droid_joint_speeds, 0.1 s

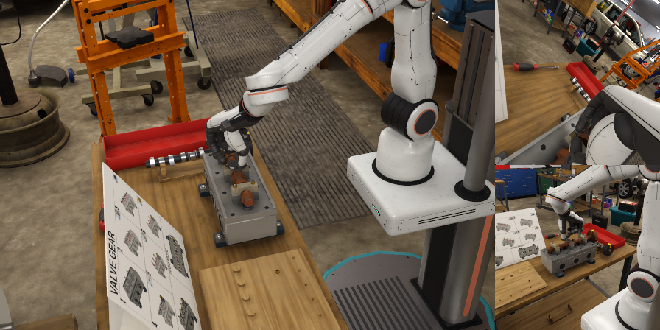R joints -14 1 117 -62 69 79, 557 -5 152, 1 1 -100, 47 -88 0, 2, tips 25 49 155, 26 84 157, 9 62 105, -14 57 94, -30 56 84. Torso joints 472. Base. Camera 758 1172 958, -17 -81 -56, -97 24 -5

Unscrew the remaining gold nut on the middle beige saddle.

[-0.05, 0.61, -0.75, -0.10, 1.42, 0.69, 0.98, 0.000, 0.000, 0.000, 0.000, 0.000, 0.000, 0.000, 0.000, 0.000, 0.000, 0.000, 0.000, 0.000, 0.000, 0.000, 0.000, 0.000, 0.000, 0.00]
